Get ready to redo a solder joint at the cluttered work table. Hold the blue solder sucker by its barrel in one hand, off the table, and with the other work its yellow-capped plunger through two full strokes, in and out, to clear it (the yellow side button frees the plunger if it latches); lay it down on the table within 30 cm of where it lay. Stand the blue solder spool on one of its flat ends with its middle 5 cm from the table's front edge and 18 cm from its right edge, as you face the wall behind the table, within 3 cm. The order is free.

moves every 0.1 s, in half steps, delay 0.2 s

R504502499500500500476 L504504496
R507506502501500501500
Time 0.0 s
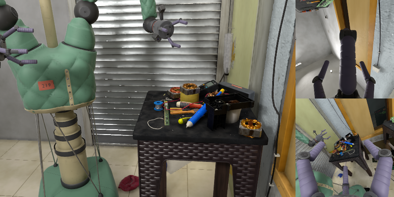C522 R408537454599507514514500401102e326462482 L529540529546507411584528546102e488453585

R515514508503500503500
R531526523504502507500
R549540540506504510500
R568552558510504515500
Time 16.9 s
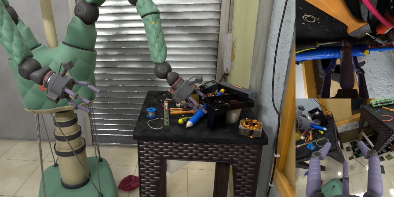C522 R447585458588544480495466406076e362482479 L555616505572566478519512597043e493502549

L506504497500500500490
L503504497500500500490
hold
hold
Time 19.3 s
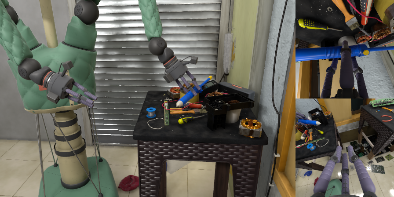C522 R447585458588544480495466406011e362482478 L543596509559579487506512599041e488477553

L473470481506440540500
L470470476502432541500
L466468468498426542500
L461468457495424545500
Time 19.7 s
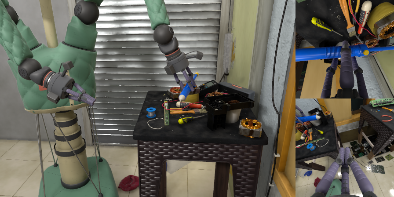C522 R447585458588544480495466406002e362482478 L539591508542591505477505597041e493469547

L458468447490424546500
L457470437485426546500
L457474431479426546500
L457478425475426544500
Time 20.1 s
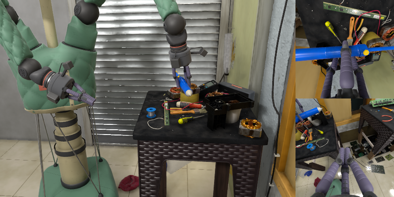C522 R447585458588544480495466406002e362482479 L533585503515598515439497579041e495468542

L459482418469424541500
L460486413465424539500
L461488409461424535500
L463490407459426532500
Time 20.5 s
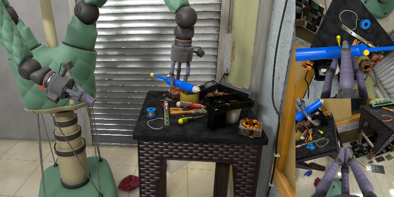C522 R447585458588544480495466406002e362482479 L525581492487599503414488549041e497469541

L466492407457426527500
L468496408453428523500
L472498412454430517500
L479498422457434512500
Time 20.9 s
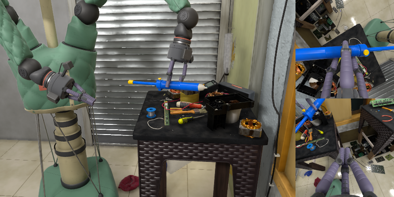C522 R447585458588544480495466406002e362482479 L517579477475593473403478514041e498469543

L487498434461440508500e444478536
L491500451469452504500
L496502466477466502500
L501504480487480501500
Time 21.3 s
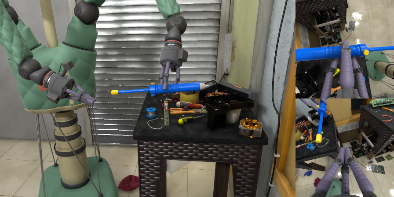C522 R447585458588544480495466406002e362482479 L512578464483580443406470485041e494468545

hold
hold
hold
hold
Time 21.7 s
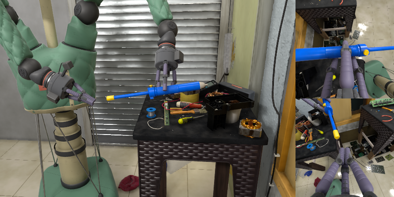C522 R447585458588544480495466406002e362482479 L511578461492574434409467474041e491470546

hold
hold
L506500495
L506498495
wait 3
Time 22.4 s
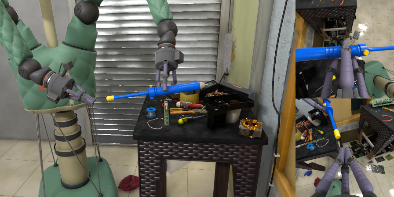C522 R447585458588544480495466406002e362482479 L511578460493574433409467473041e491470546

R513504496499500501500
R526504496496500501500
R540504497493500501500
R547504496493500501500
R548500494494500500500
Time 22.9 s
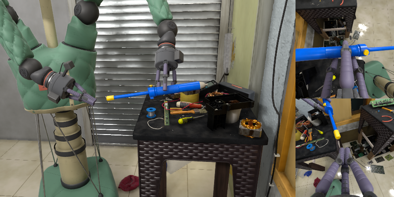C522 R449585458588544479495465406002e363482479 L511578460493574433409467473041e491470546

R550500496
R558496496
R569492500
R585486499
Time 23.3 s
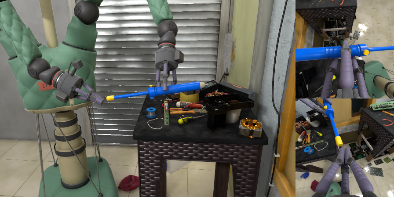C522 R456585457588543478495462408002e369483480 L511578460493574433409467473041e491470546

R598484498
R605484497
R606482499
R599484500
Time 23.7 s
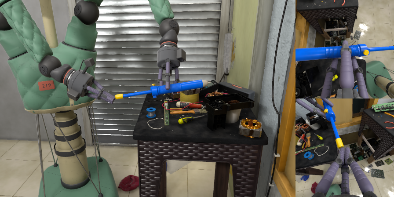C522 R466583458587544478495463407002e376483483 L514577461494574433409468473041e491470547

R591484499 L478514493500500506500
R579484499
R567486500 L469518493
R552488499
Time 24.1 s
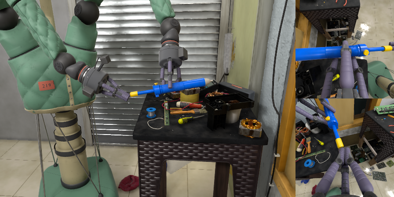C522 R479581458587545477495463407002e384485485 L516576461496574433409470473041e491469547

hold
hold
hold
R540490499
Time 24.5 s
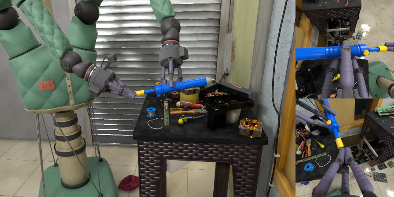C522 R483581458586545477495463407002e387485486 L517575461497574433409470472041e491469548

R545488500
R554484500
R559482501
R559482501
R557484500
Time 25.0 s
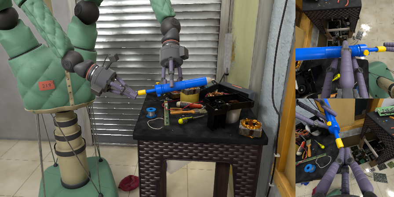C522 R485580458586545477495463407002e388485487 L517575461497574433409470472041e491469548

R549486501
hold
R540488499
hold
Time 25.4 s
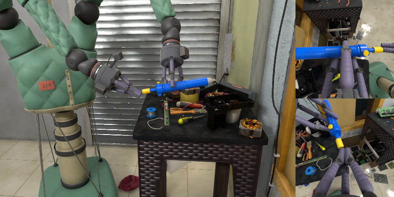C522 R488579458586545477495463407002e390485488 L518575461498574433409471471041e491469548

hold
R524494497
R509498498497500497500
R485504498499502499500
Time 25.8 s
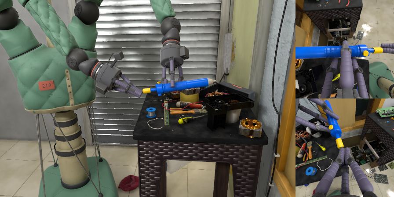C522 R489579458586545477495463407002e390485488 L518575461498574433409471471041e491469548

R467506500500504500500
R457502503500504500500
R457490506500504503500
R475462514e454430520
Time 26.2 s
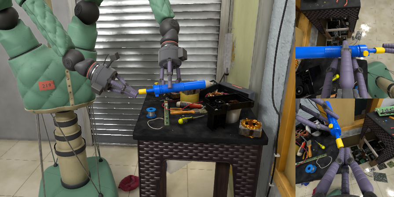C522 R484580459586545476494463407002e387484488 L514576461495574433409469472041e491470547

R497442521
R537434521
R570444515
R595460507
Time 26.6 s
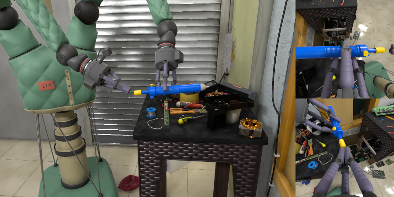C522 R478574461585546474492463408002e383478489 L511578460493574433410467473041e490470547

R602476500
R588494494
R566512490
R539528487
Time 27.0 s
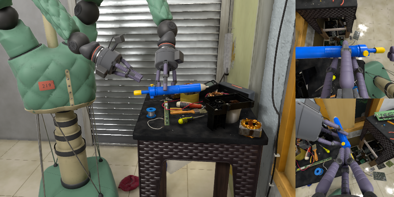C522 R491566463585546475492463407002e389475494 L511578460493574433410467473041e490470547

R521538487
R510540491
R505542493
R504538496
